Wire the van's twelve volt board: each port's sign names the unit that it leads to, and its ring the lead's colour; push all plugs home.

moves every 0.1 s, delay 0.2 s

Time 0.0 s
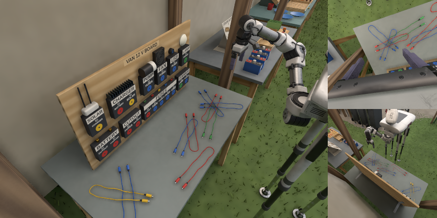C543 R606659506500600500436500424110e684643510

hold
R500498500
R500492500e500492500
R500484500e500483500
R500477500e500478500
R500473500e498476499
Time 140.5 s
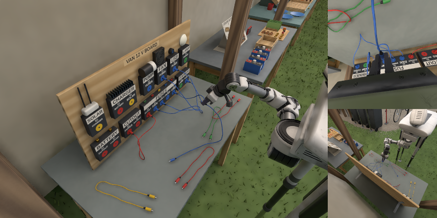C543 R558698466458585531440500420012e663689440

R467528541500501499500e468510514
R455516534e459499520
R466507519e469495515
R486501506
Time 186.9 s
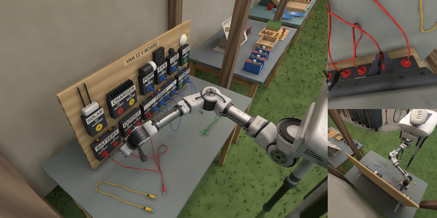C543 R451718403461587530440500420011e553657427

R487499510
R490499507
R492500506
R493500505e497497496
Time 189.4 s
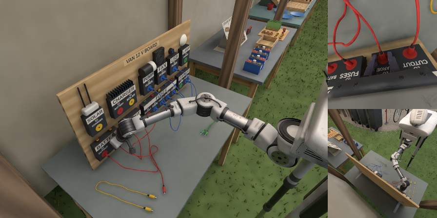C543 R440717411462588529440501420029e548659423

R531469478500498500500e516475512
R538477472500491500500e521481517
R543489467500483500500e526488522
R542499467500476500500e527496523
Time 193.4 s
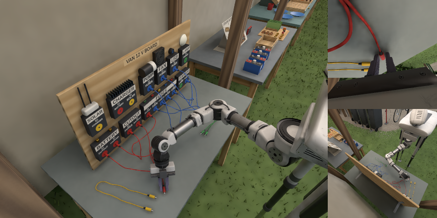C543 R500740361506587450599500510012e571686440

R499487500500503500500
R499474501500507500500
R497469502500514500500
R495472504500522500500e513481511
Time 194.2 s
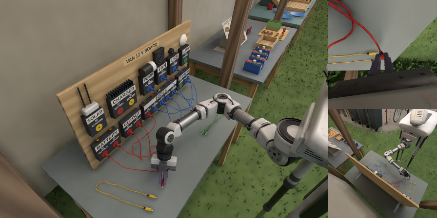C543 R497725363487587452596500474012e577677446

R490482514500529500500
R489479518500529500500
R487475521500529500500
R486472523501529500500
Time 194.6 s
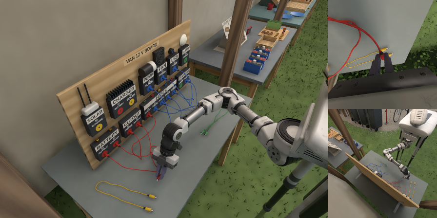C543 R493719369468587462577500436012e582668448

R485469525501530500500e502470499
R484467527500530500500e501468497
R484464529500529501500e501469496
R484463530500529500500e499470494
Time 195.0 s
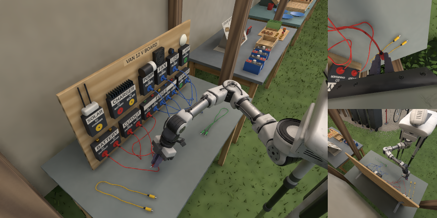C543 R487706379455587479542500409012e583656448

R483461531500529500500e496468491
R484461531501529500500
R484460531501529500500
R484461532500529501500e488480487
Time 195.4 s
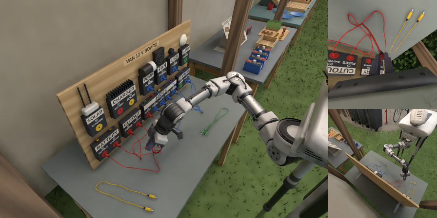C543 R480690392451587499500500400012e582643444

R481466533500529501500e483490487
R478473533500527500500
R475485529501522500500
R475496524501517500500e476508488
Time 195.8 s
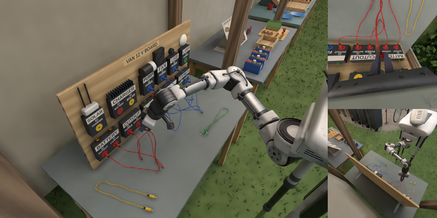C543 R473675406455587520459499409012e575637439

R483502515501510500500e482515494
R492502507500504500500e492507497
R498500502
hold
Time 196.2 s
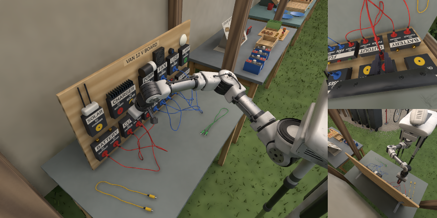C543 R464673415461587530440500420012e568639435

hold
hold
hold
R500500500
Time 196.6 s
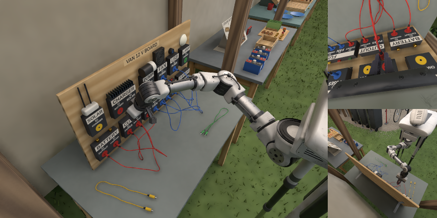C543 R464672416461587530440500420012e568639435

hold
hold
hold
hold
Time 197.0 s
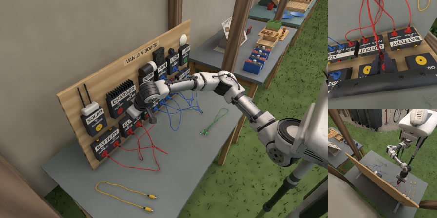C543 R464673416461587530440500420012e568639435

hold
hold
hold
hold
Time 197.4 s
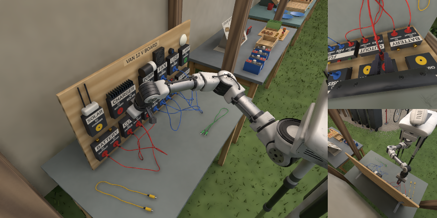C543 R464673416461587530440500420012e568639435

R492499505
R485498510
R482499513
R483499512
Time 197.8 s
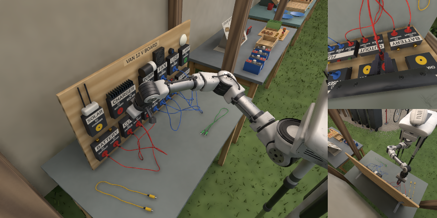C543 R462672417461587530440500420012e566640434

R487499510
R490500507
R492501506
R493500505
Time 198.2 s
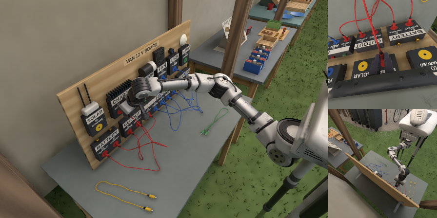C543 R456672422461587530440500420012e562641431

R493500504
R493500504
R494500505e497498497
R493500506e498498497
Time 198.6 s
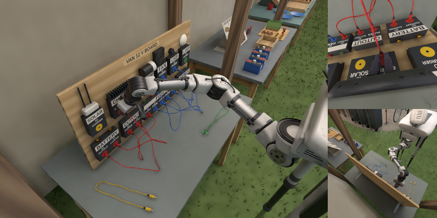C543 R453672424461587530440500420012e560642430

R491501507
R490501507501501502500
hold
hold
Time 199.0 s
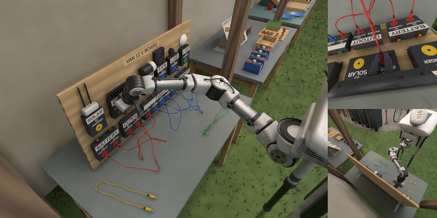C543 R451672425462588529440501420012e558642428

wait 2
R497500503501500501500
R499500501500500500517
R500500500
hold
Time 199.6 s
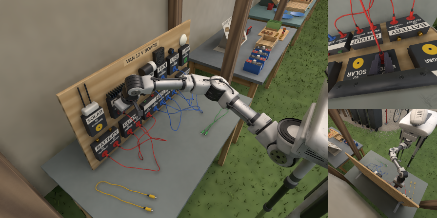C543 R451672426463588530439501420012e558641428

hold
hold
hold
R501498499
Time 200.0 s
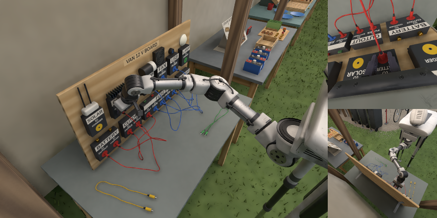C543 R451672426462588529439501420029e558641428

R509489494
R518478487
R525470482e515481504
R527469478500498500500e516480504
